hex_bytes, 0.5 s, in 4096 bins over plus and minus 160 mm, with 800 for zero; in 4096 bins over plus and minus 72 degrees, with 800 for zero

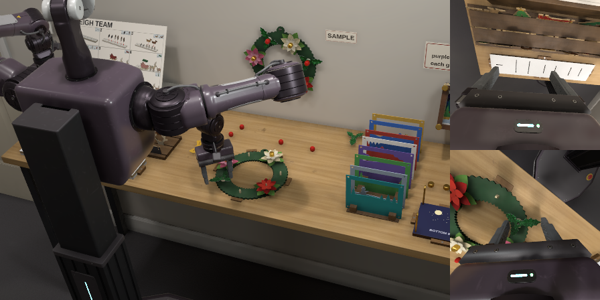R -154 1198 1446, 0 100 0, -97 0 -25, 67. L -699 1033 1758, 0 100 0, 92 0 -39, 110. Base. Camera 1242, -7 60 80, 99 11 0

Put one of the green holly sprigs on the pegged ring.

7807F78138008017F963E7FC8027FE800800800000800800800
